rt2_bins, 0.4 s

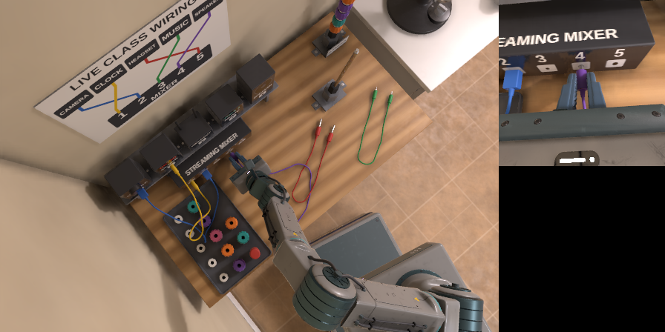R 655 277 31, 77 16 -62, 21 -98 2, 13. Camera 456 333 1206, 13 -7 -99, -45 -89 0

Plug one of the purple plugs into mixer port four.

0 135 129 128 128 128 127 255
